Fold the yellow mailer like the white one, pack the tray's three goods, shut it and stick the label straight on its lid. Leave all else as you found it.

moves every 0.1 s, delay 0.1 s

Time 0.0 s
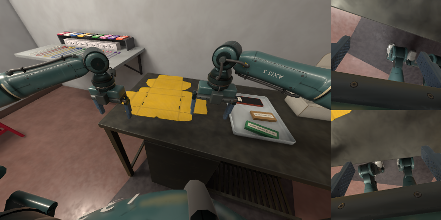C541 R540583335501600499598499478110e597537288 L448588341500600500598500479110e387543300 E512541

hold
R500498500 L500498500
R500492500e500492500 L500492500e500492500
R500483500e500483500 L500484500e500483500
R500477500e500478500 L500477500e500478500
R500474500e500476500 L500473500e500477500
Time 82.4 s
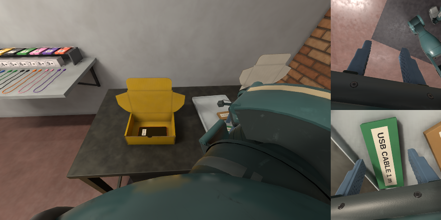C545 R582633349500600500519500598070e613552286 L390559247500600500600500497046e381521175 E457545

R500511500
hold
hold
R501500500500500500497
hold
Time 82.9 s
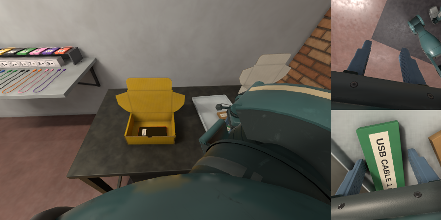C545 R582637349500600500518500598070e612553287 L390559247500600500600500497046e381521175 E457545

R500500500500500500497
hold
R500500500500500500497
hold
R500500500500500500497
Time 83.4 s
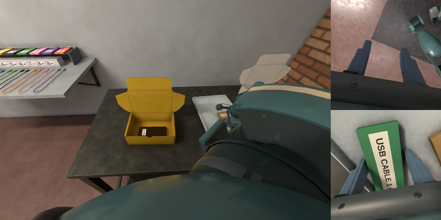C545 R582637349500600500518500598061e612553287 L390559247500600500600500497046e381521175 E457545

hold
R500500500500500500497
hold
R500500500500500500497
hold
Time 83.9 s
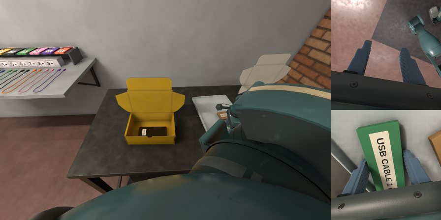C545 R582637349500600500518500598055e612553287 L390559247500600500600500497046e381521175 E457545

R500500500500500500497
hold
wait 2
R499482499
R498464499e502494491
R491454498500497500500e502494491
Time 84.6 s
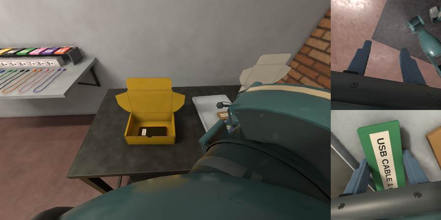C545 R582632349500600500518500598052e612552286 L390559247500600500600500497046e380521175 E457545

R482450496500495500500e501493496
R469454493499494500500e500494504
R457463491499492500500e498496515
R447482490500492500500e496497525
R441499488500493500500e492497536
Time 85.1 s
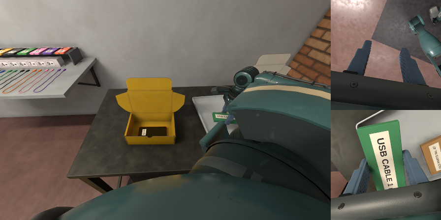C545 R566609346500600500507500600052e613548286 L390559247500600500600500497046e381521175 E457545

R438505490500494500500e487495547
R438506493500495500500e480494555
R438504497e470492561
R437502500
R436501502
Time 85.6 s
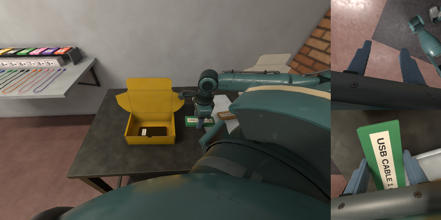C545 R532611342501600500499500600052e603545313 L390559247500600500600500497046e380521175 E457545

R437501503
R437501503
R437501503
R436501503e434487533
R439503503
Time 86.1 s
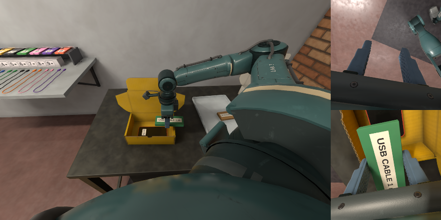C545 R497612343501600500499500600052e573538342 L390559247500600500600500497046e381521175 E457545

R453517504
R470534504
R486544505
R496545504e486516502
R501534503
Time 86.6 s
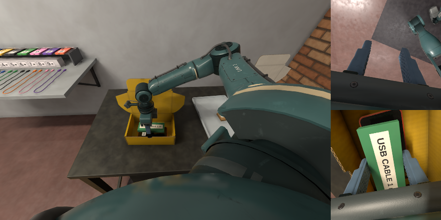C545 R479628345501600499499501600052e547541350 L390560247500600500600500497046e381521175 E457545

R501520502
R501509501
hold
hold
hold
hold
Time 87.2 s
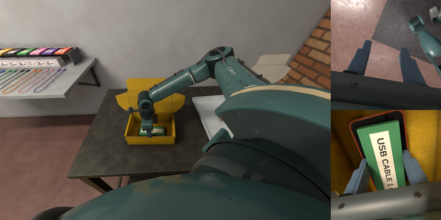C545 R479636345500600500499500600052e544545351 L390559247500600500600500497046e381521175 E457545

hold
R500501500
R500502500
R500502500
hold
hold
R500500500
hold
hold
hold
R500500500500500500515
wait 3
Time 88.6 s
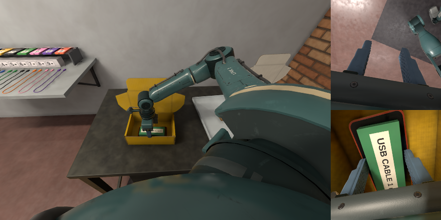C545 R479636345500600500499500600063e544545351 L390559247500600500600500497046e381521175 E457545

hold
hold
R500475499
R502451497
R512447496
R526456496500499500500
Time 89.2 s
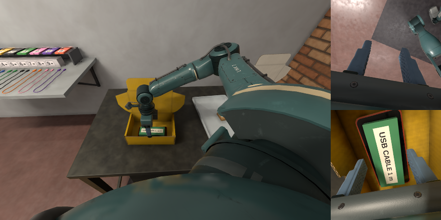C545 R479625345500600500499500600067e548541350 L390559247500600500600500497046e381521175 E457545

R543474497
R556490497
R561498498
R562499498
R561499497
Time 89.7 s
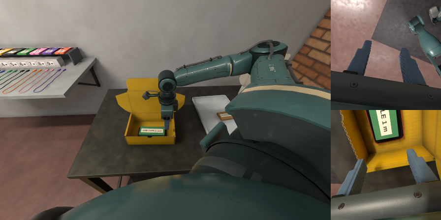C545 R507613343499600500498500600067e583540336 L390559247500600500600500497046e380521175 E457545

R561498497
R561499500e546514444
R561500503e538516442
R559502509500499499500e529512447
R558503517500498499500e519507457
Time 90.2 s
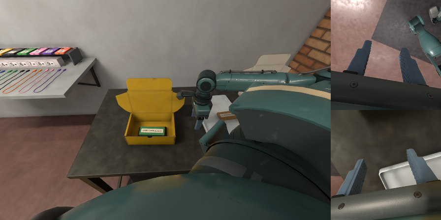C545 R537612343499600500498500600067e604546311 L390559247500600500600500497046e380521175 E457545

R555505525500496499500e511503471
R552506531500495500500e505499485
R550507534500495500500e502500494
R549507535500495500500e499501502
R548507536500495500500e497499509
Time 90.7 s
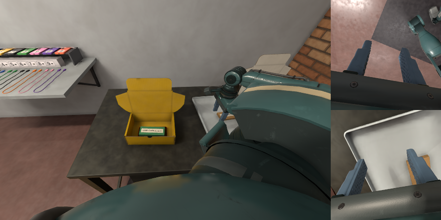C545 R567615357499600500491500600067e610548297 L390559247500600500600500497046e381521175 E457545

R548508537501495499500e496499512
R548507536501495499500e494501516
R544506534500496500500e492501519
R527504522500497500500e494498514
Re498497505
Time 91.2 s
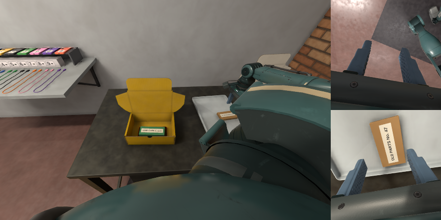C545 R594619375499600499482500598067e608548304 L390559247500600500600500497046e381521175 E457545

hold
hold
hold
hold
R493516498500500500509
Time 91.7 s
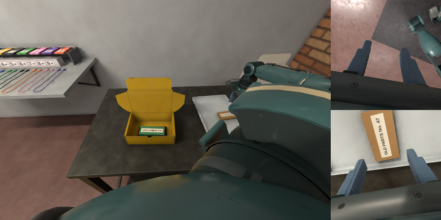C545 R596618377500600500481500598067e607547305 L390559247500600500600500497046e381521175 E457545

R487532496
R488534496
R493529498e496504506
R497525499
R499521500
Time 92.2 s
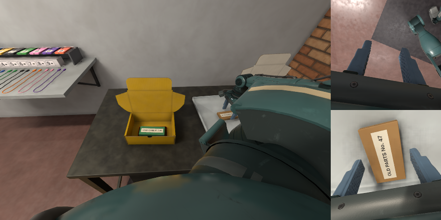C545 R591634376500600500481500598076e606548309 L390559247500600500600500497046e381521175 E457545

R500512500
R500504500
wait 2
R500501500
R500499500
hold
